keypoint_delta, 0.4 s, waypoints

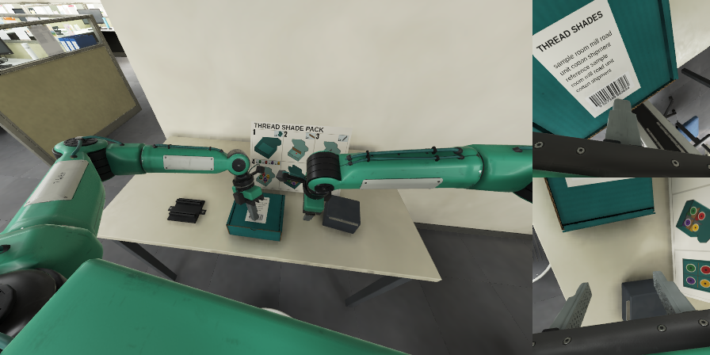R 133 474 333, 4 96 26, 14 -27 95, 80. L -42 552 336, 23 89 -39, 65 -43 -62, 0. Base. Head 14 46. Camera 649, 0 72 69, 100 0 0

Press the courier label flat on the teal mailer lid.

R500499500 L451450522502498496496502502 B500500500
